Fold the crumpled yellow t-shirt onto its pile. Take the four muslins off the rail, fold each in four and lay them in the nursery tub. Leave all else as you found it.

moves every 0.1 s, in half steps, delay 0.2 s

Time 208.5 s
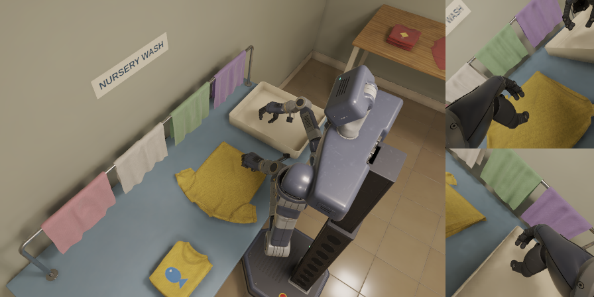C552 R559820549475596510411473537038t515520624i524573625m506573625r490540566l479539559e618799467 L532820471481596520566528430038t515480624i524427626m506427625r490460566l479461559e556798365

R444504470497504492500 L418506483493494495500
R445506474497504490500 L419508489495492495500
R445508474495504489500 L420508491495492495500
R445508474495504491500 L422508495493492495500
R445510474495504491500 L423508499493492493500
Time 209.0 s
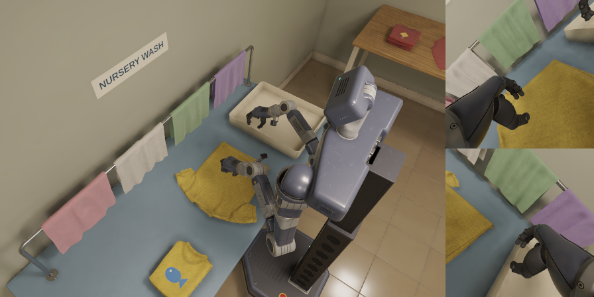C552 R543822541486599507410484541039t515520624i524574625m506574625r490540566l479539559e617799470 L508822467487598513572519433039t515480624i524426626m506426625r490460566l479461559e561799373

R444510478495506489500 L425510506495494493500
R444512480493508489500 L424512510495496493500
R444514480493508489500 L424514512493496493500
R444516480493508489500 L423516514493494493500
R446518482494508487500 L421518517493494493500
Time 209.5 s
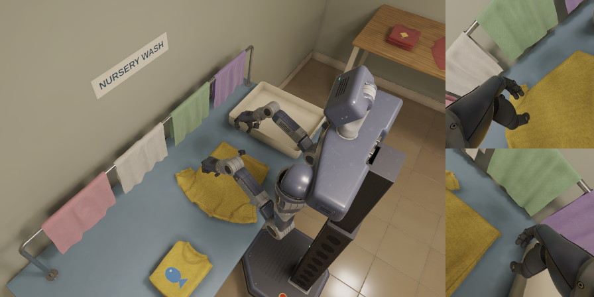C552 R528825535496600501412496547039t515520624i524574625m506574625r490540566l479539559e610798478 L486825468493600506576509436039t515480624i524426626m506426625r490460566l479461559e559798395

R446520484494508487500 L423520520495496493500
R445522486493510489500 L422522524495496493500e451462578
R445524486493510489500 L421524527493494493500e443454575
R443526486491508489500 L425524534493494493500e430448565
R449526489493508489500 L431524533495496493500e426446552
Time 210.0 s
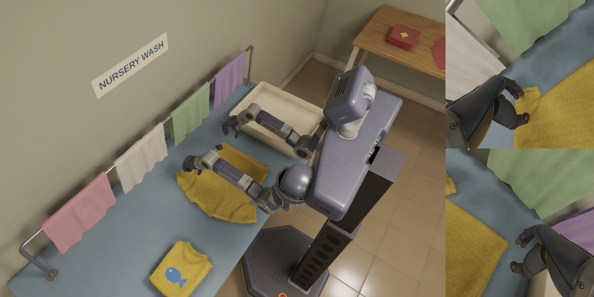C552 R512831530508600494417510555039t515520624i524574625m506574625r490540566l479539559e597793486 L464831474502600499579498439039t515480624i524426626m506426625r490460566l479461559e546789417

R471514494 L457514520
R492502497
R503496496500500502500
hold
R502498498500500500500
